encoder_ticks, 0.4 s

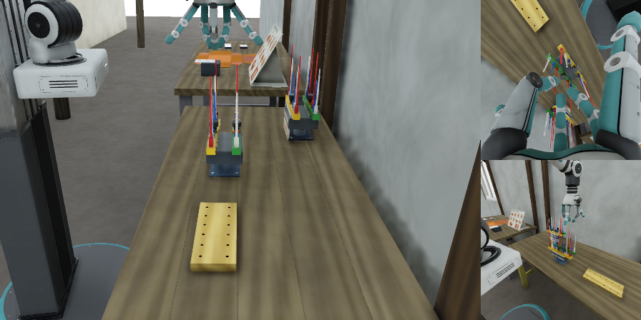R joints 27 7 105 0 67 -107, 484 -213 395, 0 -1 -100, 17 99 -1, 22, tips 0 -19 147, 109 -35 133, 11 15 147, -11 15 146, -108 -35 134. Torso joints 714. Base. Camera 361 -1269 561, 16 89 -42, 98 -17 2
2351,2131,3246,2045,2810,835,22,0,-19,147,109,-35,133,11,15,147,-11,15,146,-108,-35,134,714,0,0,2048

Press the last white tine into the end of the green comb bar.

2351,2074,3292,2045,2825,834,22,0,-18,147,113,-37,129,11,15,147,-12,15,146,-114,-37,127,714,0,0,2048
